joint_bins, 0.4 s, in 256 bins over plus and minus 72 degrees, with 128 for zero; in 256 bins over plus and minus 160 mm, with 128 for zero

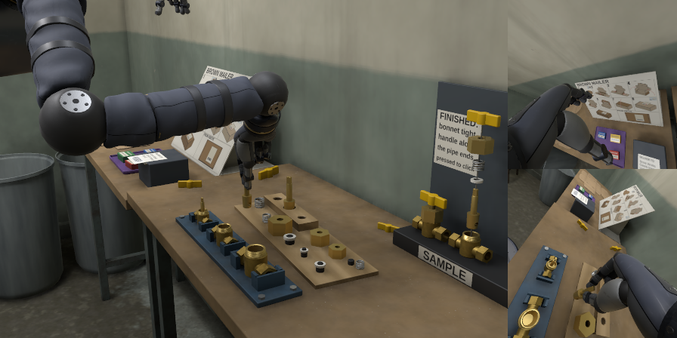R joints -41 33 50 104 88 -80 -72, 247 -496 111, 5 4 -100, 75 66 6, 0, tips 15 35 124, 17 55 126, 7 45 63, -10 42 57, -22 41 51. L joints 93 0 -73 79 54 -98 71, 581 -94 427, 0 0 -100, -100 0 0, 96, tips 15 12 123, 21 -106 124, 4 -106 125, -13 -107 122, -28 -104 102. Torso joints 852. Base. Camera -624 -1000 448, 83 47 -30, 48 -88 -3

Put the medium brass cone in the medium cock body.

113 109 144 137 129 129 126 1 128 128 128 128 128 128 128 128 128 128 128 128 128 129 127 128 128 128 127 128 128 128 255 128 128 128 128 128 128 128 128 128 128 128 128 128 128 128 128 128 128 128
